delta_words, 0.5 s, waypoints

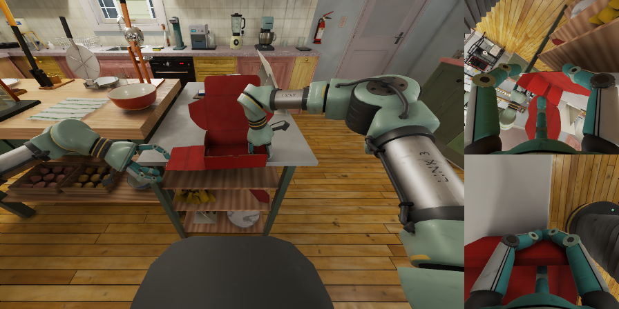R 130 417 452, 28 96 2, -44 15 -89, 3, tips 0 -5 144, 5 3 145, -15 10 145. L -246 391 357, 76 64 10, -64 71 31, 76, tips 0 47 147, 39 -23 147, -40 -23 147. Base. Head 0 42. Camera 1281, 0 67 74, 100 0 0

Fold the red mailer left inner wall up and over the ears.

R right 1 down 3 cw 1 tipright 2 open 25t500525480i471485476m533483476 L left 41 down 72 near 2 tipnear 9 ccw 13 tipright 11 open 1t500500500i500500500m500500500
